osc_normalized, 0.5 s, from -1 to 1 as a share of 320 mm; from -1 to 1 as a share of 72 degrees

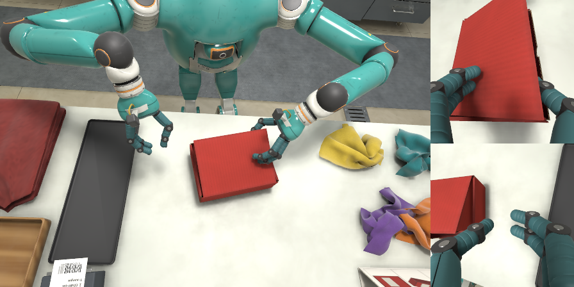R 527 -206 182, 46 21 -86, 14 -98 -16, 22, tips 0 -20 145, 12 19 147, -12 19 146. L 521 71 117, 19 -70 -69, -98 -7 -19, 68, tips 0 44 145, 12 -37 146, -12 -45 147. Base. Camera 801 -123 742, -42 11 -90, 11 99 7

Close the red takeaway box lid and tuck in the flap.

[0.000, 0.000, 0.000, 0.000, 0.000, 0.000, 0.64, 0.000, 0.000, 0.000, 0.000, 0.000, 0.000, 0.000, 0.000, 0.000, -0.010, -0.002, -0.015, -0.010, 0.131, -0.003, 0.04, 0.000, 0.008, 0.001, 0.000, -0.003, 0.000, 0.000, -0.009, 0.002, 0.000, 0.000, 0.000]
